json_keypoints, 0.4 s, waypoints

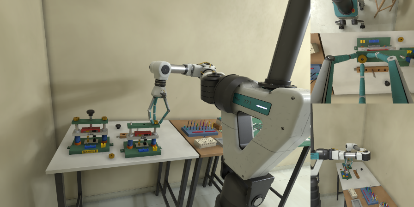R 189 -438 182, 0 0 -100, 85 -53 0, 35, tips 0 -24 199, 21 12 200, -21 12 200. Base. Camera 445 305 515, -30 -91 -28, -96 28 10
{"arm": {"points": [188.6, -437.6, 301.9, 165.5, -423.1, 181.8, 212.6, -452.1, 182.0], "thumb": [0.0, -23.8, 199.2], "index": [21.0, 11.8, 199.7], "middle": [-20.9, 12.4, 199.7]}, "base": [0.0, 0.0, 0.000]}

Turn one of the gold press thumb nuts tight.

{"arm": {"points": [188.9, -437.8, 301.3, 174.6, -432.1, 181.3, 203.3, -443.5, 181.3], "thumb": [0.0, -15.0, 200.0], "index": [14.8, 8.2, 199.7], "middle": [-12.8, 7.5, 199.7]}, "base": [0.1, 0.1, 0.000]}
